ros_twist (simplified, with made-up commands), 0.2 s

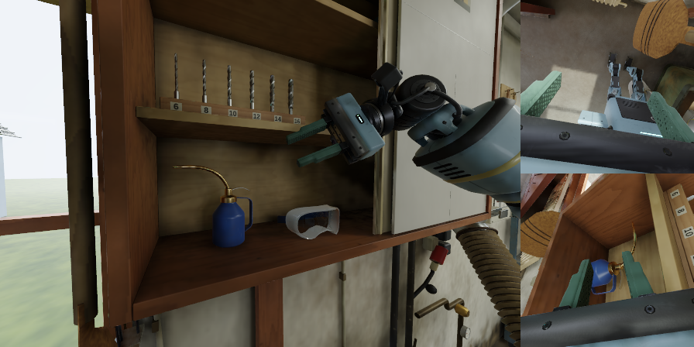R 390 -220 1519, 38 85 -37, 46 18 87, 38. L 351 252 1430, 0 0 -100, 0 -100 0, 110. Camera 128 -35 1488, 92 -39 -4, -39 -92 0

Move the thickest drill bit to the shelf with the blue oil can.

right_twist: {linear: {x: 0.013, y: -0.012, z: 0.109}, angular: {x: 1.02, y: 0.16, z: -0.53}}
right_gripper: {position: 0.038}
left_twist: {linear: {x: 0.000, y: 0.000, z: 0.000}, angular: {x: 0.00, y: 0.00, z: 0.00}}
left_gripper: {position: 0.110}
